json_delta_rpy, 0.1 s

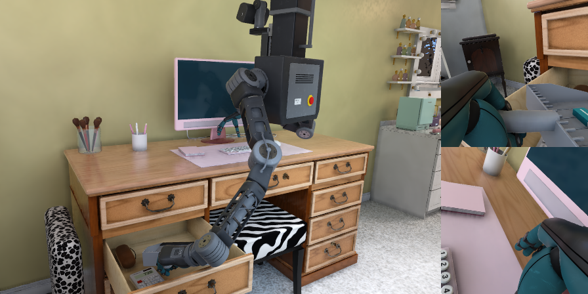R 441 -139 908, -4 12 -99, 86 51 3, 96, tips 15 -12 123, 21 106 124, 4 106 125, -13 107 122. L -17 655 639, 50 -21 -84, -73 -63 -27, 0, tips 13 -40 121, 20 -45 124, 4 -47 122, -12 -43 119. Base. Camera -759 1232 1250, 66 -72 -22, -73 -68 3

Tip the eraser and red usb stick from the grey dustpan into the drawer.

{"left": {"position": {"x": 2.8, "y": -4.0, "z": 3.4}, "rotation": {"roll": 2.6, "pitch": 1.6, "yaw": 0.0}}}
